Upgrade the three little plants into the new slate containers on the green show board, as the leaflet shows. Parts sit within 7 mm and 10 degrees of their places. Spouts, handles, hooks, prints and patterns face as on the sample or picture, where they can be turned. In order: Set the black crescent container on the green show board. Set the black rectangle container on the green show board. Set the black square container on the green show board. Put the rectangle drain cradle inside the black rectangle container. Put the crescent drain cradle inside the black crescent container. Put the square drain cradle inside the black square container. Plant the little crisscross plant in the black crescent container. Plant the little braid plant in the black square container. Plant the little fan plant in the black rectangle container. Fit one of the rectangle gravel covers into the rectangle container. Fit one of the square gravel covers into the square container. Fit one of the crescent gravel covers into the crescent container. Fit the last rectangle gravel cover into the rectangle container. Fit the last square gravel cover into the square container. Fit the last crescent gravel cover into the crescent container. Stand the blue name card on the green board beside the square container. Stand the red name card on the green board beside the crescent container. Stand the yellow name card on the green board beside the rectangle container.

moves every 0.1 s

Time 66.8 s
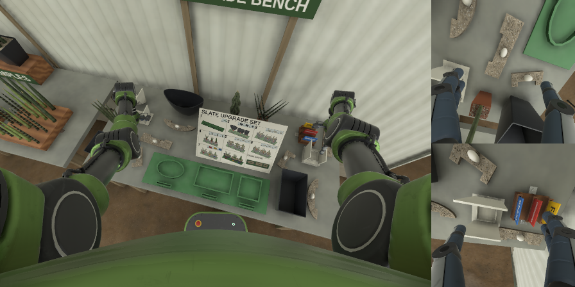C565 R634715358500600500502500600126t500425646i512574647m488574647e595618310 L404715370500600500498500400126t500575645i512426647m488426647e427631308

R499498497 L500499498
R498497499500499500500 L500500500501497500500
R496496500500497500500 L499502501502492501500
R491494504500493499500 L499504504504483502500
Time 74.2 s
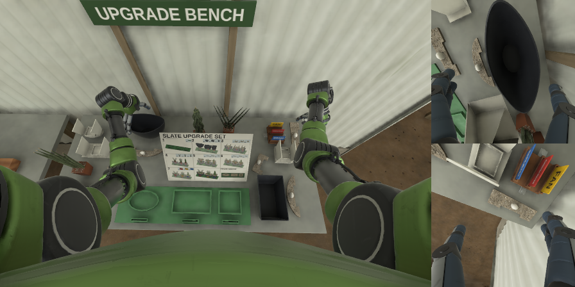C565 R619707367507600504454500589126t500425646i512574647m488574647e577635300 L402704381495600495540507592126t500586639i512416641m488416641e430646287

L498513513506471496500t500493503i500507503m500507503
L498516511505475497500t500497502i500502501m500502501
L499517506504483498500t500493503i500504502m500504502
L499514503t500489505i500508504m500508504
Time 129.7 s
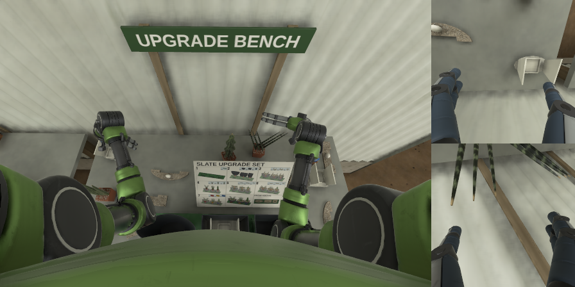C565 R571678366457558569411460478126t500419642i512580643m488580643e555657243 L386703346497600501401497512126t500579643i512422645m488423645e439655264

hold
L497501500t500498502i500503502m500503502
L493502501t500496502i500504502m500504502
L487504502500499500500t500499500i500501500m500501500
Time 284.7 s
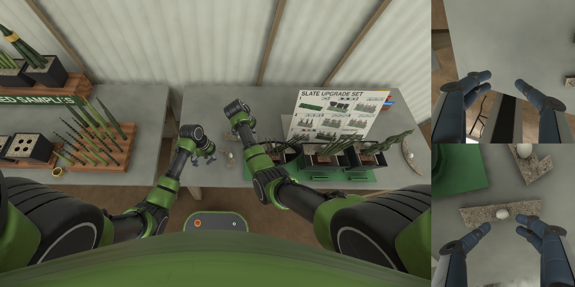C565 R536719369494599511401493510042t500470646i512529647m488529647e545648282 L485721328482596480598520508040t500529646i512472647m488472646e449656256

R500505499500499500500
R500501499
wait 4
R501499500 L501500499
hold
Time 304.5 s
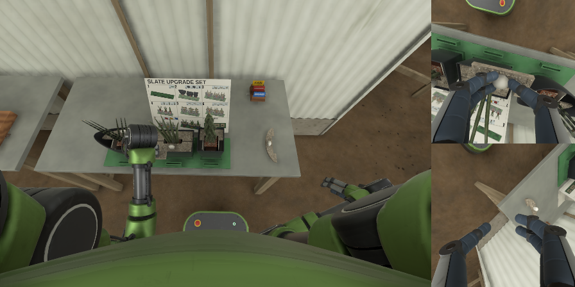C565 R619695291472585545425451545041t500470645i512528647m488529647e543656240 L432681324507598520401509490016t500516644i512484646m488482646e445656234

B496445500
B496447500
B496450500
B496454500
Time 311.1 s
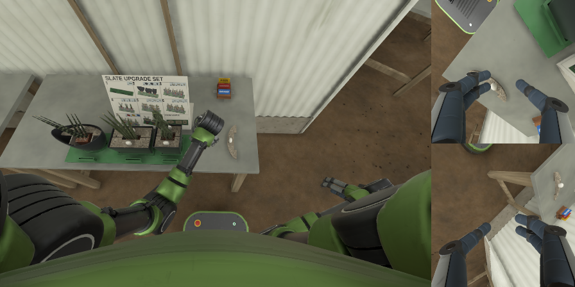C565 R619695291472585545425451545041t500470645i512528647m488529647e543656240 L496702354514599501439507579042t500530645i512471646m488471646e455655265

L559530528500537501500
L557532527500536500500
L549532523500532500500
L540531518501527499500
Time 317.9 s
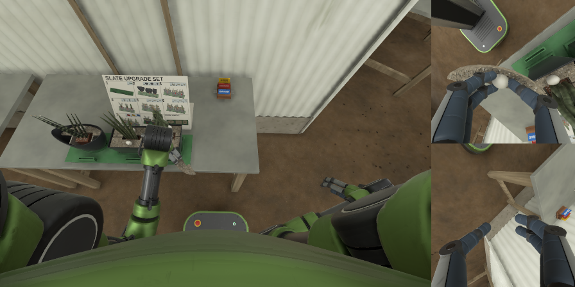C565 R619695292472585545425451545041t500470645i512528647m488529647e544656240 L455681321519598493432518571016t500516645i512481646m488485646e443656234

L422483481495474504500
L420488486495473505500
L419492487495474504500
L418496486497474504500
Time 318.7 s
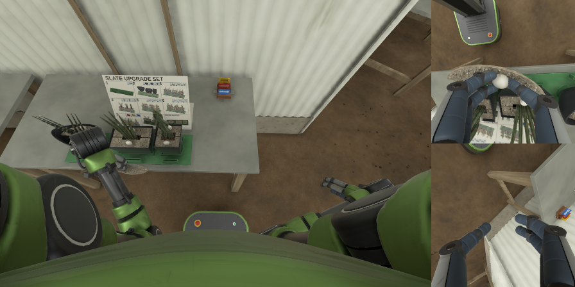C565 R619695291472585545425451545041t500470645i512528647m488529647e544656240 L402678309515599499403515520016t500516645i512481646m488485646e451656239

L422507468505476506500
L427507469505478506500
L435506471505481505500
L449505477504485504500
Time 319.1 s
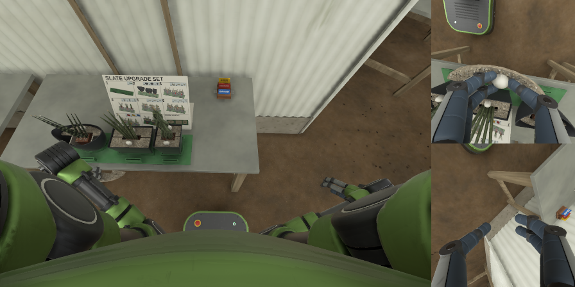C565 R619695291472585545425451545041t500470645i512528647m488529647e544656240 L378680300509599509401509496016t500516645i512481646m488485646e451656243

L464504483503490503500
L478502490502494502500
hold
hold
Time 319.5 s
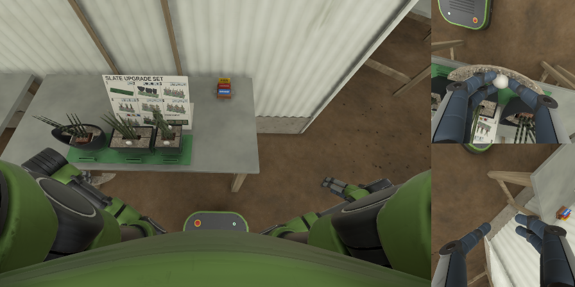C565 R619695291472585545425451545041t500470645i512528647m488529647e544656240 L371681297507599511401508489016t500516645i512481646m488485646e449657245

hold
L500500499500500501500
hold
hold
L500499499
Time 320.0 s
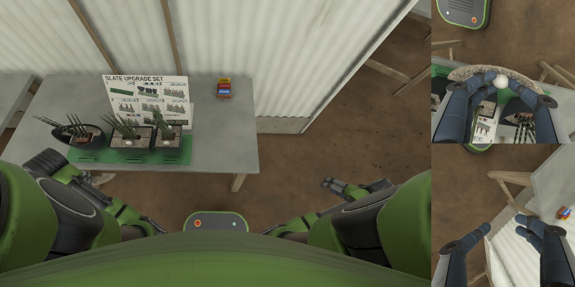C565 R619695291472585545425451545041t500470645i512528647m488529647e544656240 L371681297506599511401507489016t500516645i512481646m488485646e450657245

Lt500489496i500511496 B505506500
B514515500
B524525500
B532534499
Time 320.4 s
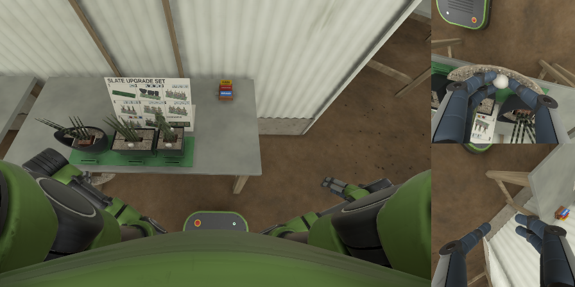C565 R618695293472584546425451545041t500470645i512528647m488529647e541656243 L369680298505599512401506489016t500516645i512481646m488485646e447657248

B538541499
B541545499
B542545500
B540544500
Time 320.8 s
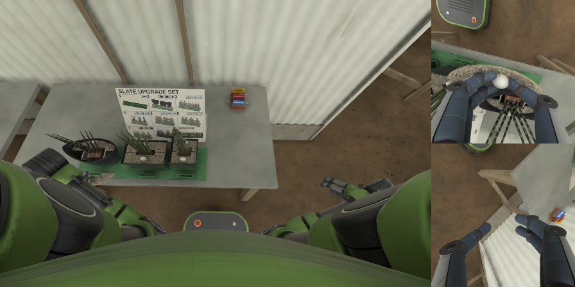C565 R619695291472585545425452545041t500470645i512528647m488529647e542656242 L371681296506599511401507489016t500516645i512481646m488485646e448657247

B536539500
B530532499
B522523499
B512513500
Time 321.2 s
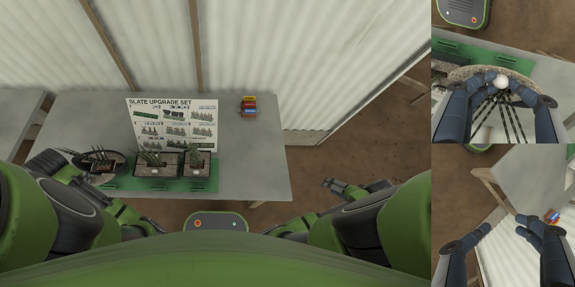C565 R620695291472585545425452545041t500470645i512528647m488529647e545656239 L371681296506599511401507489016t500516645i512481646m488485646e451656244

hold
hold
L503497497
hold
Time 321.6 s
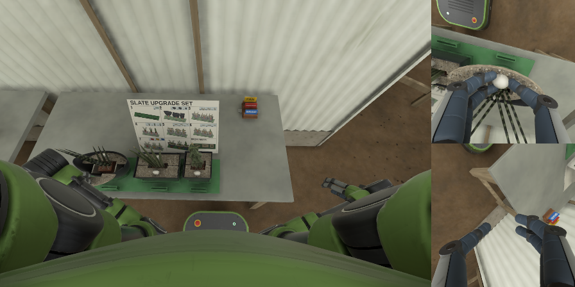C565 R619695291472585545425451545041t500470645i512528647m488529647e543656241 L370681296506599512401507489016t500516645i512481646m488485646e449657246

hold
hold
hold
hold
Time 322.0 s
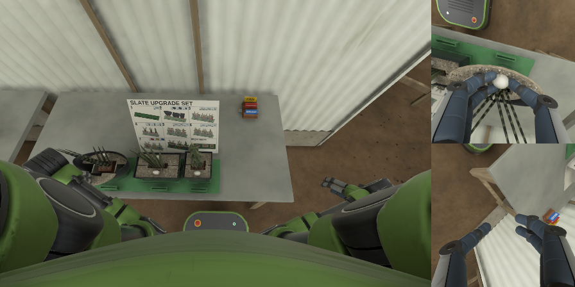C565 R619695291472585545425452545041t500470645i512528647m488529647e544656240 L371681296506599511401507489016t500516645i512481646m488485646e450657245

hold
R500500501t500503500i500496500m500496500 L501499501
R497501506500501501500t500505500i500495500m500494500 L501501507
R492502515500503502500i500495500 L500504516
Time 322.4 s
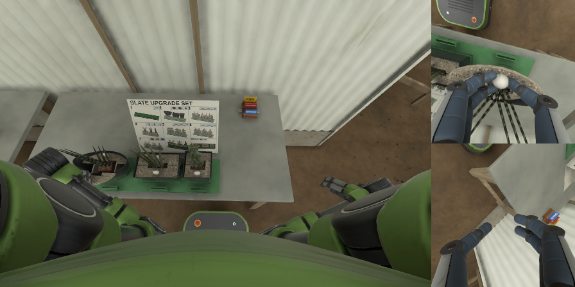C565 R619695292472585545425451545038t500472645i512527647m488527647e544656240 L370681297506599511401507489016t500516645i512481646m488485646e449657246

R487503524500505503500t500502500i500499500m500499500 L500506524
R481504536500507505500t500504499i500497499m500496499 L500510531
R476506547499509506500t500502500i500498500m500498500 L501514533
R471507557499512507500t500504499i500496499m500496499 L501516526
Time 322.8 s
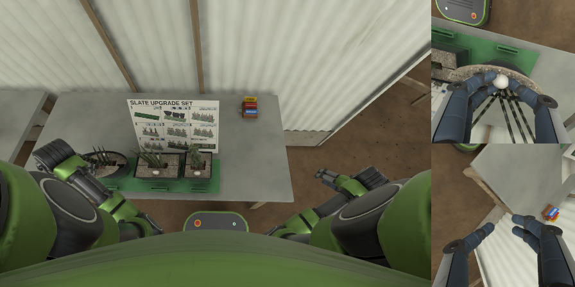C565 R613697303471584547431448551028t500477645i512522646m488522646e546656239 L371684307506599511401507489016t500516645i512481646m488485646e446657248

R467507562499513507500t500508497i500493498m500493498 L501514516
R465507564499514506500t500500501i500500501m500501500 L501509507
R464507565499514506500i500502501m500502501
R462507565499514505500t500496502
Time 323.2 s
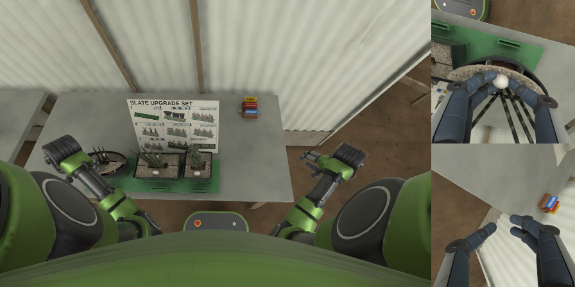C565 R603699322473583549442445560022t500480644i512519646m488519646e553657242 L371688311506599511401507489016t500516645i512481646m488485646e444657249

R462507565499514505500
R461507565499515505500m500501500
R461506565499515504500
R461506564499516504500
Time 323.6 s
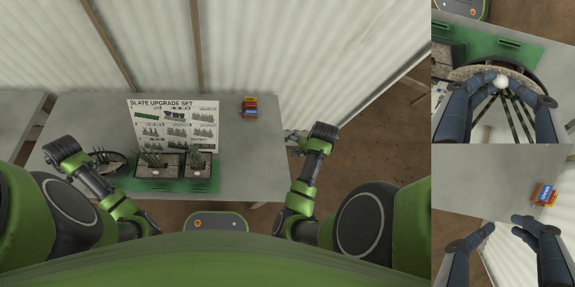C565 R589702348478582552458444571027t500478646i512521647m488521647e559656252 L371688311506599511401507489016t500516645i512481646m488485646e444657249

R460506564499516503500
R460506563499516503500
R459505563499516503500 L500499499500499500500
R458505563499516502500
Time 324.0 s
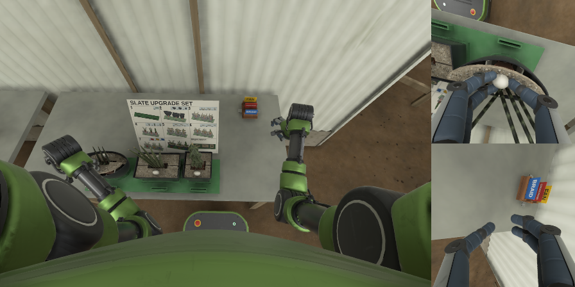C565 R575704370485583554474444579027t500477646i512521647m488522647e561654269 L371688311506599511401507489016t500516645i512481646m488485646e445657249

R458505563499517502500
R457507562499517501500
R458508559500517501500
R462511551500515501500
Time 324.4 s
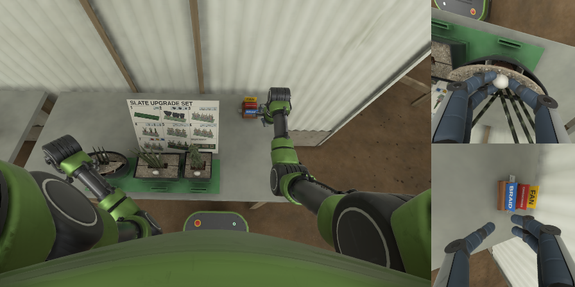C565 R561707391495583555491445583027t500477646i512521647m488522647e558646289 L371688311506599511401507488016t500516645i512481646m488485646e444657249

R468513541501513501500
R480514526501509501500
R490513512
R498508503
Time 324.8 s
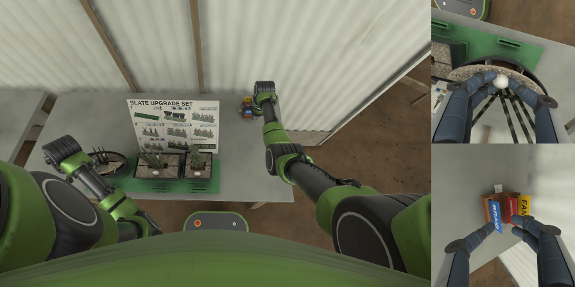C565 R553712402502583556502444583027t500477646i512522647m488522647e555638301 L371689311506599511401507488016t500516645i512481646m488485646e445657248

hold
hold
hold
hold
hold
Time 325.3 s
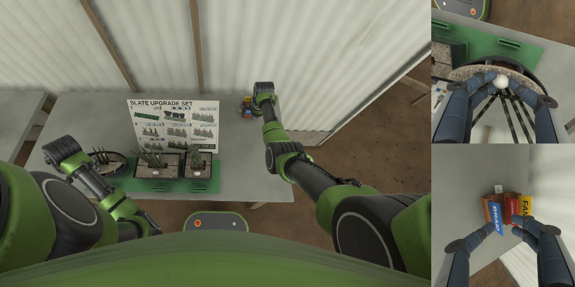C565 R553713403501583556502444583027t500477646i512522647m488522647e555638302 L371689311506599511401507488016t500516645i512481646m488485646e445657249

hold
R501499499 L502498499
hold
hold
hold
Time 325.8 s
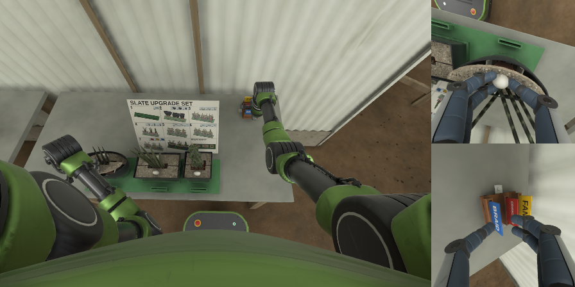C565 R553713403501583556502444583027t500477646i512522647m488522647e555638302 L371688311506599511401507488016t500516645i512481646m488485646e445657249

hold
R501503500 L500501499t500492497i500509497m500508497
R501507500 L499503501501500500500t500493498i500508497m500507497
R501512500 L498506502502500500500t500495499i500507498m500506498
R500516500501500500500 L497509504503499501500i500506498m500505498
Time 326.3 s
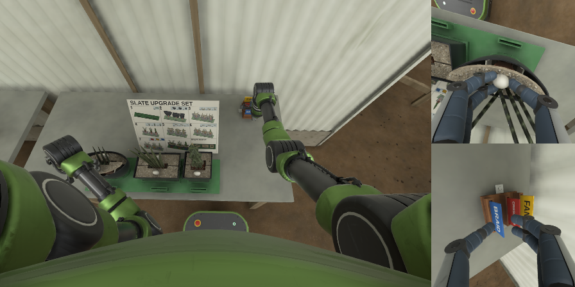C565 R553715403501583556502444583027t500477646i512522647m488522647e555637303 L371690311506599512401507488017t500517645i512481646m488486646e445657249

R500516500 L498514504t500495499m500504499
R500515499 L500518503i500505499
R501511499 L501520502i500504499m500503499
R501507499 L501520500t500495498
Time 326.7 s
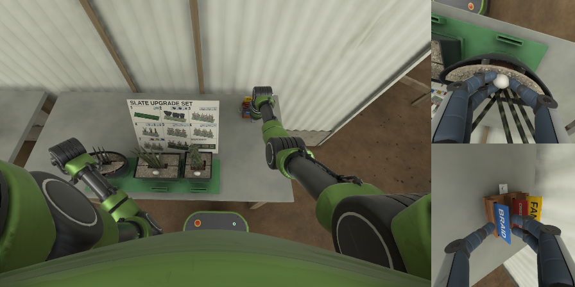C565 R553721403501582557502443582027t500477646i512522647m488522647e555635305 L370695313505599514401507487017t500517646i512481646m488485646e445657248

R501503499 L500518499
L500515498
L500511498
L501509498
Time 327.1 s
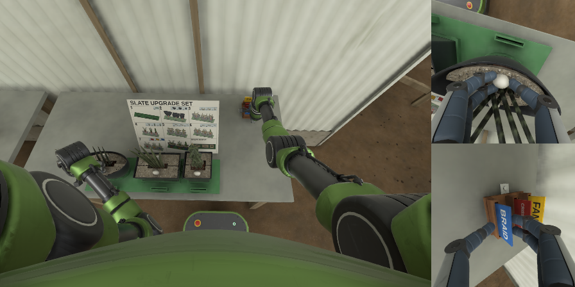C565 R553722403501582557502443582027t500477646i512522647m488522647e555635305 L370701313505599514401507487017t500517645i512481646m488485647e446657247

L501506499t500496499
L501504499
L500502499
hold
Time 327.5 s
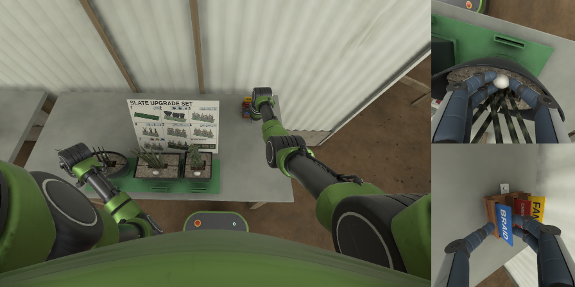C565 R553722403501582557502443582027t500477646i512522647m488522647e555635305 L370703313505599514401506487017t500518646i512481646m488485647e446657247

hold
hold
Rt500503501i500498501m500498501
Rt500506498
Rt500506498
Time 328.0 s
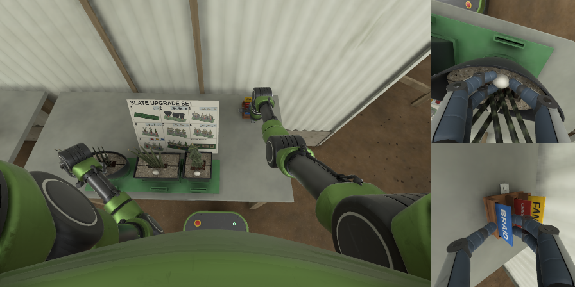C565 R553722403501582557502443582022t500481645i512520647m488520647e555635305 L370703313505599514401506487017t500517645i512481646m488485647e446657247

Rt500506498i500497500m500497500
Rt500506498i500497500m500497500
Rt500506498i500497500m500497500
Rt500506498i500497500m500497500
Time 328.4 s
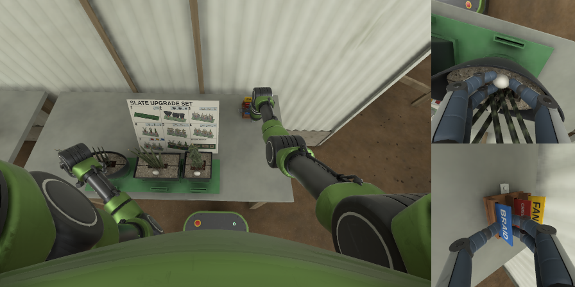C565 R553722403501582557502443582012t500488643i512517647m488517647e555635305 L370703313505599514401506487017t500517645i512481646m488485647e446657247

Rt500506497i500496499m500496499
Rt500506497i500496499m500496499
Rt500506497
Rt500505498
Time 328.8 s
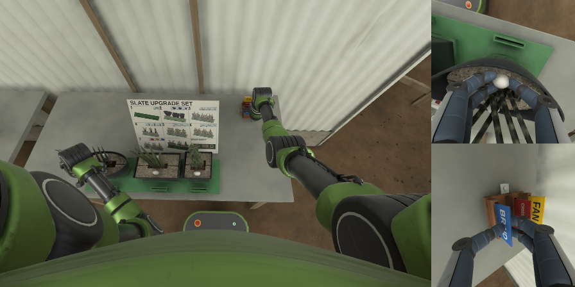C565 R553722403501582557502443582001t500495639i512513647m488514647e555635305 L370703313505599514401506487017t500517645i512481646m488485647e446657247

Rt500505498
Rt500505498
Rt500506497
R500499499i500498500m500498500 Lt500498499i500502499m500501499
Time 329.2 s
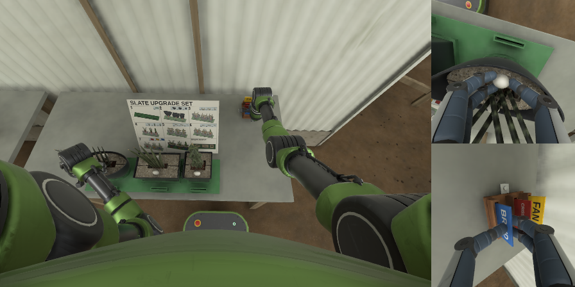C565 R553722403501582557502443582000t500499638i512514647m488514647e555635305 L370703313505599514401506487017t500517645i512481646m488485647e446657247

Rt500505497m500497500 Lt500499500i500501500m500501500
R500497499t500505497i500496499 L501497499t500502500i500499500m500499500
R500494499t500505497m500496499 L501494497t500503500i500497500m500497500
R500487499 L501488495t500504500i500496500m500496500
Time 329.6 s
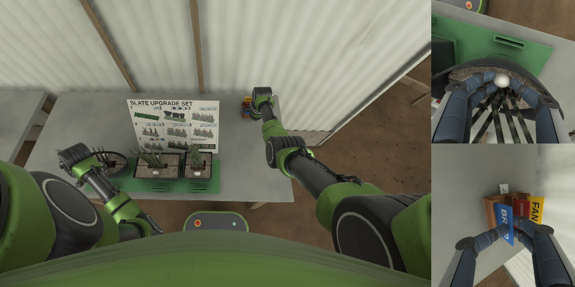C565 R553721404501582557502443582000t500501637i512514647m488514648e555635305 L370702312505599514401507487022t500520646i512479646m488483647e447657247

R501479499 L500480491t500509500i500492500m500490500
R502475490 L500473481501500499500t500509500m500489500
R504476475499502500500 L500471465502501498500i500496500m500492500
R506483456499503500500 L500473448504501497500
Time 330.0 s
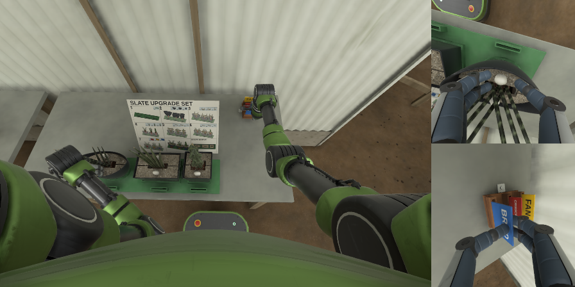C565 R553713399502583556503444583000t500501637i512514647m488514648e555639299 L370694305506599515401508488039t500529646i512472646m488473647e448657245

R508489441500504500500 L500477435505501497500
R509495431500505500500 L503481428506500498500
R510498426501505500500 L507484425505499501500
R510500425501506500500 L512487430502499504500
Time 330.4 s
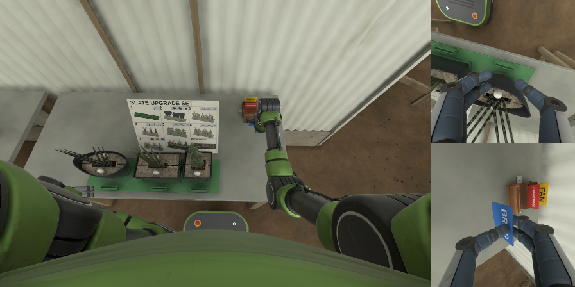C565 R556711377505583556507444582000t500501637i512514647m488514648e556651277 L371688282508597522401510488040t500529646i512472646m488472647e460655242

R510500426502505500500 L515489440499498508500
R509500431501505500500 L516492455497498509500
R508500439501504500500 L513494469496498508500
R505499453501503500500 L509497482497499505500
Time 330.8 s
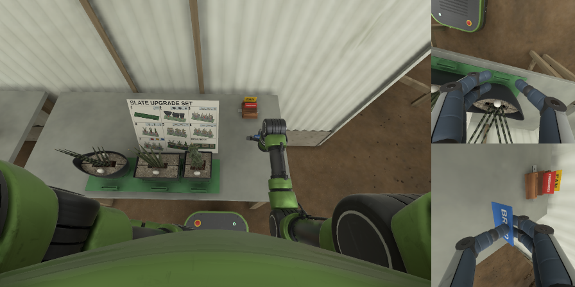C565 R559711355508582557512442581000t500501637i512514647m488514648e556656253 L375685267498598520401501486040t500529646i512472646m488472647e474652242

R503499467
R502499481500502500500
R501500491
hold
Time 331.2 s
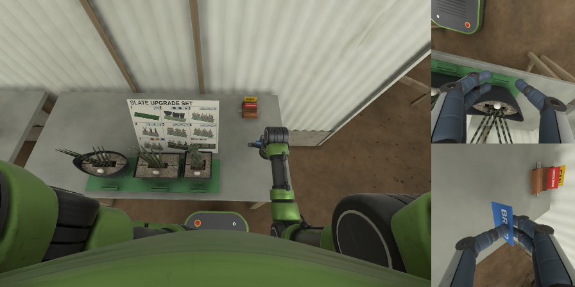C565 R560711348509582557514442580000t500501637i512514647m488514648e556657244 L376685266497598519401499486040t500529646i512472646m488472647e477651242

hold
hold
hold
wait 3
R499500499 L499501498
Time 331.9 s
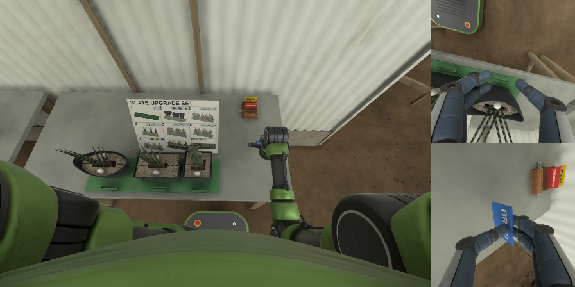C565 R560711348509582557514442581000t500501637i512514647m488514648e556657244 L376685266497598519401499486040t500529646i512472646m488472647e477651242

hold
hold
hold
R500499499 L500499499
R500494499e500495499 L500494499e500495499
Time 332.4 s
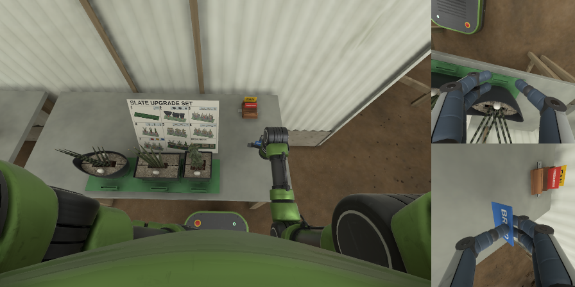C565 R559711348509582557514442581000t500501637i512514647m488514648e556657244 L376685266497598519401499486040t500529646i512472646m488472647e477651242

R500486499e500487499 L500486499e500486499
R500477499e500478499 L500477499e500478500
R500471499e500474499 L500472499e500474500
R500470499e500473499 L500471499e500473500
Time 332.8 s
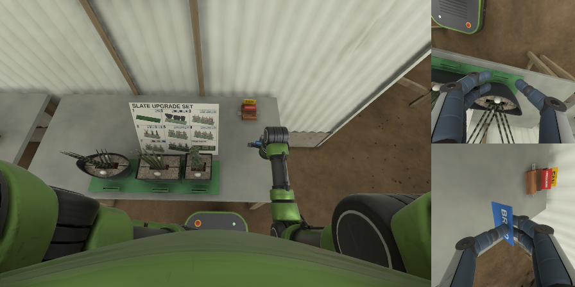C565 R559711348509582557514442581000t500501637i512514647m488514648e556657244 L376685266497598519401499486040t500529646i512472646m488472647e477651242

R500474499e500473499 L501474499e501473499
R500482499e500479499 L501482499e501479499
hold
hold
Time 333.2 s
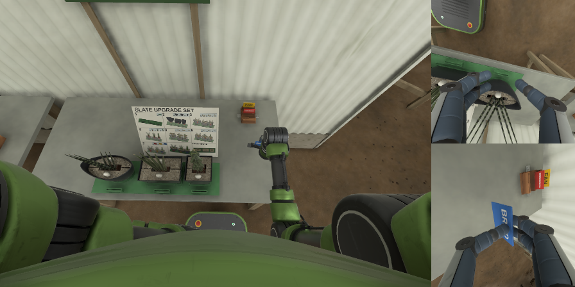C565 R559712348509582557514442581000t500501637i512514647m488514648e556657244 L376685266497598519401499486040t500529646i512472646m488472647e477651242

hold
hold
B498502500
B491510500
R500499499 B482520500
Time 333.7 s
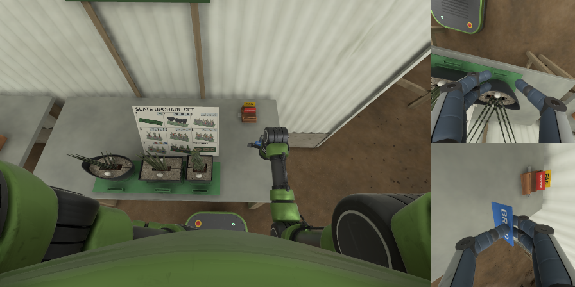C565 R558712347509582557514443581000t500501637i512514647m488514648e555657243 L375685265496598518401499486040t500529646i512472646m488472647e476651241

R498497497501500499500 B472530500
R495496495 B465537500
B460542499
B458545499
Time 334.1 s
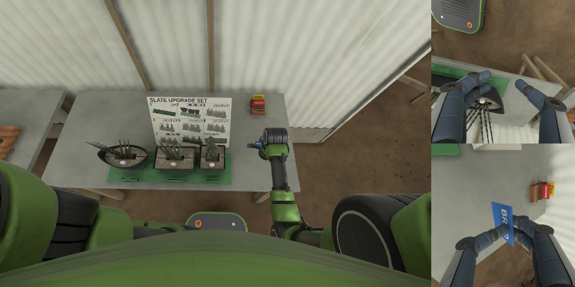C565 R559711348510581557513442580000t500501637i512514647m488514648e559657246 L376685265497598519401499486040t500529646i512472646m488472647e480651245

B458545500
B461542500
B466536500
B473528500
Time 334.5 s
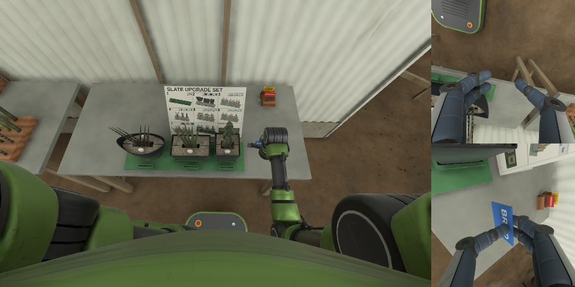C565 R560711349510581558513442580000t500501637i512514647m488514648e559657246 L377685266497598519401500486040t500529646i512472646m488472647e480651244

B482519500
B492509500
hold
hold
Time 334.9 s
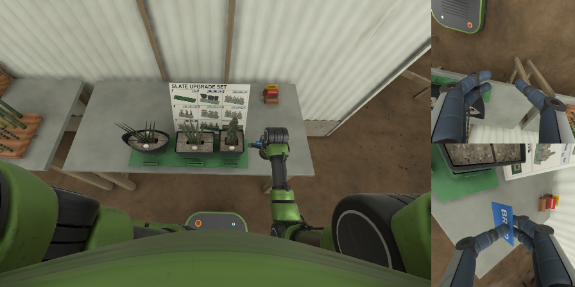C565 R560711349510581558513442580000t500501637i512514647m488514648e557657245 L377685266497598519401500486040t500529646i512472646m488472647e479651243

hold
hold
hold
hold
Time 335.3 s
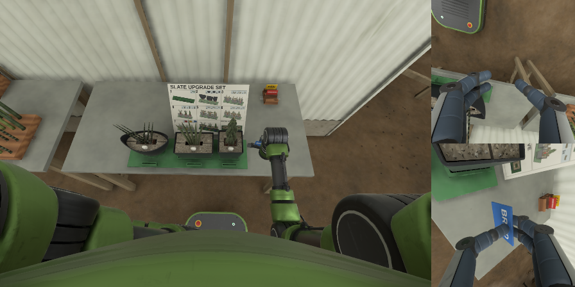C565 R559711348510581557513442580000t500501637i512514647m488514648e556657244 L376685266497598519401499486040t500529646i512472646m488472647e477651242

hold
hold
hold
R500500497
